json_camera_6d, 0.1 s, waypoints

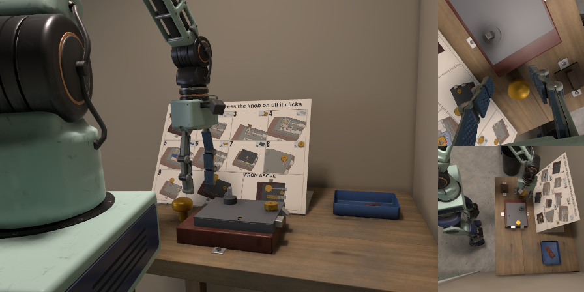R -45 77 795, 5 99 16, -59 15 -79, 66. Base. Camera 304, -5 -99 -16
{"arm": {"position": [-0.045, 0.077, 0.795], "rotation": [0.808, 0.054, -0.586, -0.587, 0.153, -0.795], "gripper": 0.066}, "base": [0.000, 0.000, 0.000]}

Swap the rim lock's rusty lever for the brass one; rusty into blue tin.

{"arm": {"position": [-0.077, 0.084, 0.815], "rotation": [0.907, 0.029, -0.419, -0.418, 0.158, -0.894], "gripper": 0.066}, "base": [0.000, -0.001, 0.000]}
